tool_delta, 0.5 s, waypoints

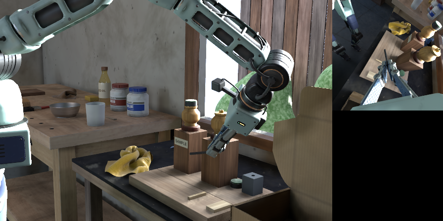R 124 284 979, -35 75 56, 27 -49 83, 6. Base. Camera 1260, 0 19 98, 100 -1 0

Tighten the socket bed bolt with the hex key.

R533590450504492403495 B500500500
